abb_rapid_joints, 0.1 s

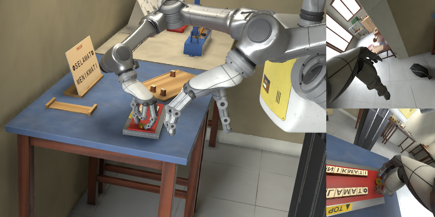R joints 66 67 -86 96 -55 70 74, 469 -224 45, 0 1 -100, -70 72 1, 29, tips 15 28 134, 25 73 135, 7 73 135, -11 43 71. L joints 33 134 -27 144 94 -40 53, 446 399 333, 0 0 -100, -100 0 0, 104, tips 9 10 133, 25 -112 135, 6 -113 135, -11 -113 131. Torso joints 678. Base. Camera 723 1407 815, -18 -90 -40, -98 15 9
T_ROB_R: MoveAbsJ [65.5,66.6,-85.6,96.5,-55.0,70.1,74.0], vmax, fine, tool0;
T_ROB_R: g_MoveTo 29.5;
T_ROB_R: Set_thumb [14.8,27.6,134.2];
T_ROB_R: Set_index [25.4,73.4,135.0];
T_ROB_R: Set_middle [6.6,73.2,135.1];
T_ROB_R: Set_ring [-10.6,43.1,70.9];
T_ROB_L: MoveAbsJ [33.2,133.9,-26.5,143.6,94.3,-40.1,52.8], vmax, fine, tool0;
T_ROB_L: g_MoveTo 103.7;
T_ROB_L: Set_thumb [8.8,10.0,133.1];
T_ROB_L: Set_index [24.9,-112.5,134.8];
T_ROB_L: Set_middle [6.5,-112.6,135.3];
T_ROB_L: Set_ring [-11.3,-113.2,131.3];
Set_torso [678.0];
Set_base [0.0,0.0,0.0];

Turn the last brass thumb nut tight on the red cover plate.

T_ROB_R: MoveAbsJ [70.8,59.8,-88.6,92.3,-59.5,84.4,56.6], vmax, fine, tool0;
T_ROB_R: g_MoveTo 29.6;
T_ROB_R: Set_thumb [14.3,27.9,134.2];
T_ROB_R: Set_index [25.4,73.2,134.9];
T_ROB_R: Set_middle [7.1,74.0,135.1];
T_ROB_R: Set_ring [-10.6,43.1,70.2];
T_ROB_L: MoveAbsJ [33.4,134.0,-26.6,143.6,94.5,-40.0,52.7], vmax, fine, tool0;
